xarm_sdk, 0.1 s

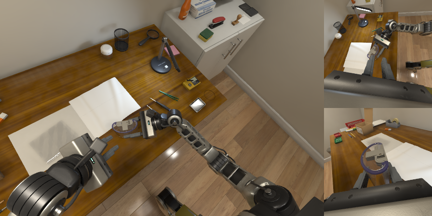R 526 -84 88, 46 78 -43, 88 -47 9, 49. L 458 23 303, 21 -70 -69, -95 1 -30, 21. Camera 340 73 780, 22 -44 -87, -63 -75 22
right.set_servo_cartesian([526.3, -83.8, 88.1, 167.6, -63.8, 73.2])
right.set_gripper_position(380)
left.set_servo_cartesian([457.9, 23.0, 303.2, -156.2, -41.4, -107.1])
left.set_gripper_position(160)

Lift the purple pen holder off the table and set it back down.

right.set_servo_cartesian([523.2, -85.1, 106.3, 163.4, -56.3, 80.5])
right.set_gripper_position(301)
left.set_servo_cartesian([484.3, 10.3, 274.1, -159.5, -34.8, -109.8])
